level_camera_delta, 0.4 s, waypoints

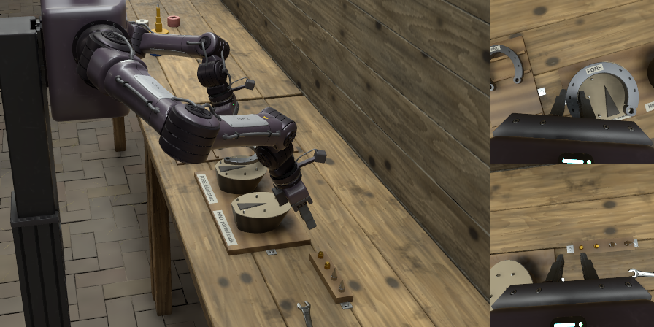R 162 916 1520, 41 91 11, 24 0 -97, 32. L -3 913 1947, 37 93 -3, -10 1 -99, 23. Camera 1029, 1 45 89, 100 -2 0

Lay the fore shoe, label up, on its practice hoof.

R499500500500500500500 L506508487499500499477
